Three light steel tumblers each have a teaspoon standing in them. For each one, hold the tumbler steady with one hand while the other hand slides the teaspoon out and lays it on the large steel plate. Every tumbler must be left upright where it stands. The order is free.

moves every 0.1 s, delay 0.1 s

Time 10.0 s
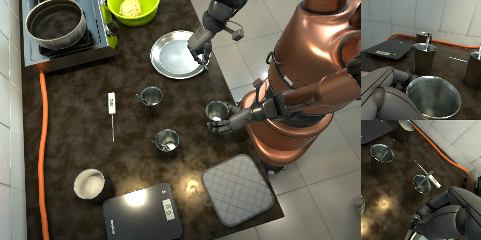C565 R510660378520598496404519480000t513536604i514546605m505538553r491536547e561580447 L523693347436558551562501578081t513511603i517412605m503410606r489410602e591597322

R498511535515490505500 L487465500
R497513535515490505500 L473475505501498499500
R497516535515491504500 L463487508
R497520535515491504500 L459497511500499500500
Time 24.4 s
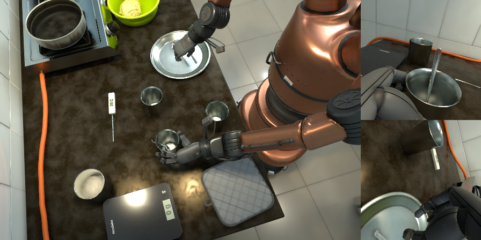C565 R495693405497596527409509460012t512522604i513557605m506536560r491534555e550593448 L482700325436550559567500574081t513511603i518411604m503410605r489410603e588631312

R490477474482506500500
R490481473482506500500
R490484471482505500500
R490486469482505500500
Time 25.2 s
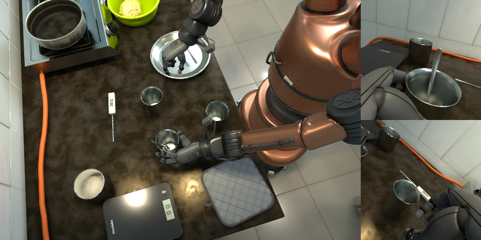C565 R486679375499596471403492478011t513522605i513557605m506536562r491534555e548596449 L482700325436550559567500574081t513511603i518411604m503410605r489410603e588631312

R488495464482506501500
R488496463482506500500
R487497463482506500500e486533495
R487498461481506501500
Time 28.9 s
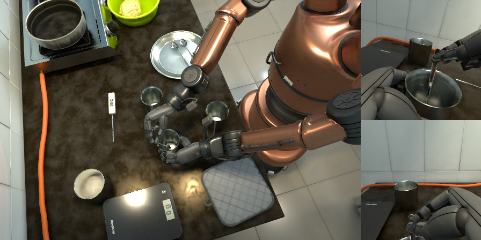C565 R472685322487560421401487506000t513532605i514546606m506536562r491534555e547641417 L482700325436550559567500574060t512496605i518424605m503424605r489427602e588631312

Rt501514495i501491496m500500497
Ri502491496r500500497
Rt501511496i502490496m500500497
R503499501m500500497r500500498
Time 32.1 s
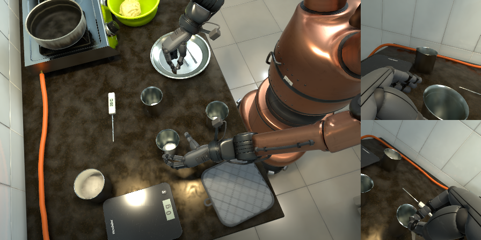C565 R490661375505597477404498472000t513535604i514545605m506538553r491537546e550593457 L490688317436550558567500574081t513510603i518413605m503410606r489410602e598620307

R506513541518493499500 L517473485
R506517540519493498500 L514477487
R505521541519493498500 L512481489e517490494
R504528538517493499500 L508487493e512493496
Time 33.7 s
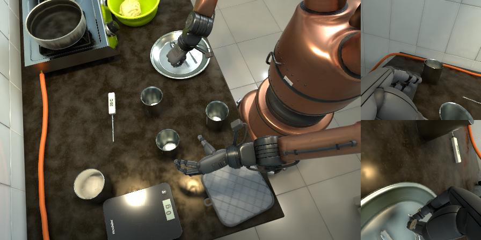C565 R490710410507594532412521457000t514535604i514545605m506538552r491537546e541612457 L498675310436550559567500574081t513510603i518413605m503410606r489410602e608612303

R500501500
hold
Rt501510497
Rt501507498i501492497
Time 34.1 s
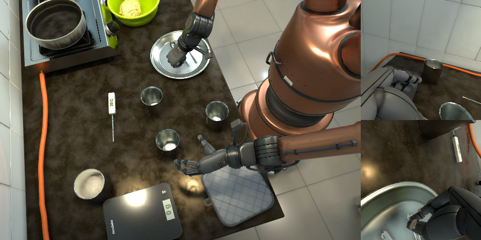C565 R489710410507594532412521457000t515535604i514545605m506538552r491537546e541613457 L498675310436550559567500574081t513510603i518413605m503410606r489410602e608612303

R500499500t500503499i500497499
R500498500t500499500i500501500
Rt500497500i500503500
R501497500t501495500i500505500
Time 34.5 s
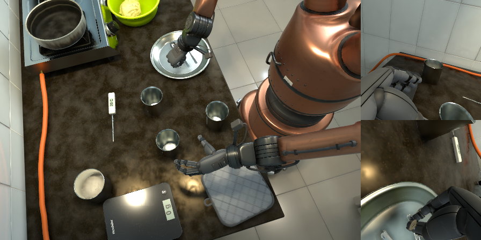C565 R489710410507594532412521457000t514533604i514547605m506538552r491537546e541612457 L498675310436550559567500574081t513510603i518413605m503410606r489410602e608612303

R501494500t499484500i499515500m500499504r500499504
R501489501t499486500i499513500m500499503
R502480501i499509500m499499507r500499504
R504471501t499496500m499499506r500499505
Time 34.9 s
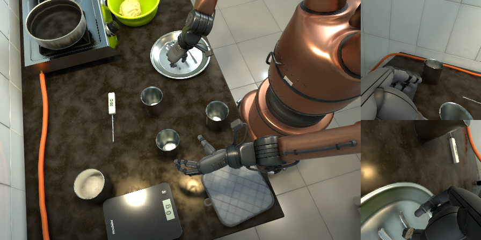C565 R490705410507594532412521457016t513520604i513560605m506536556r491535550e542609458 L497675310436550559567500574081t513510603i518413605m503410606r489410602e608612303

R509463503m500500505
R513459505m500501503r500499504
R515462505m500500502
R514470505m500500502
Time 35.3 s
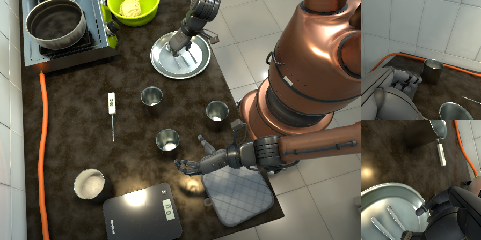C565 R494691411507595532412521457018t513518604i513561605m505536561r491534554e546600462 L498675310436550559567500574081t513510603i518413605m503410606r489410602e608612303

R511479504m500500501
R507487503
R503494502
hold
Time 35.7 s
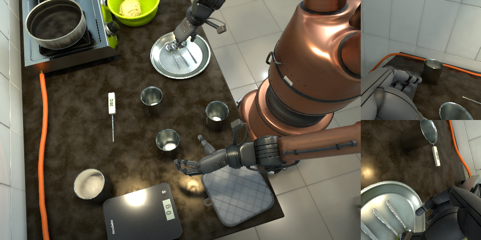C565 R498683413507594532412521457017t513518605i513561605m505536562r491534555e551592465 L498675310436550559567500574081t513510603i518413605m503410606r489410602e608612303

hold
hold
hold
hold
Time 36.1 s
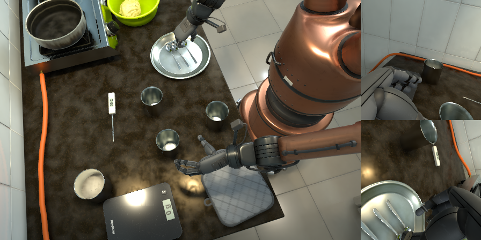C565 R498683413507594532412521457017t513518605i513561605m505536562r491534555e551592465 L498675310436550559567500574081t513510603i518413605m503410606r489410602e608612303

hold
hold
hold
hold
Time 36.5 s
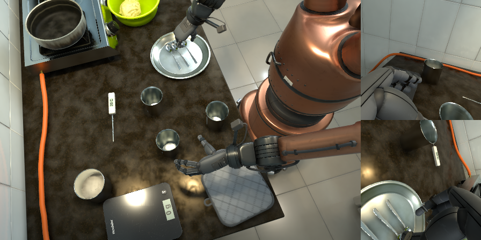C565 R498683413507594532412521457017t513518605i513561605m505536562r491534555e551592465 L498675310436550559567500574081t513510603i518413605m503410606r489410602e608612303

done
